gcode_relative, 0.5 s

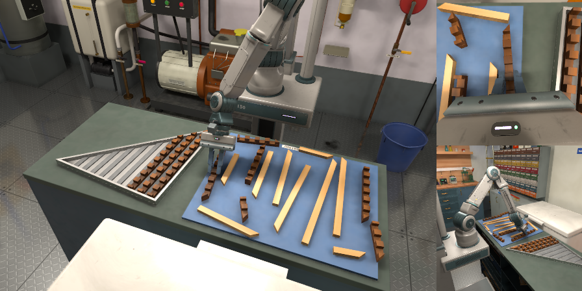R 545 -44 38, 53 6 -85, 11 -99 0, 18. Base. Camera 1286 243 791, -73 -27 -63, -35 94 0

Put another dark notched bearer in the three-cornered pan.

G91 G1 X-0.6 Y-7.0 Z38.4 A-0.4 B-0.2 C6.7 S0.1
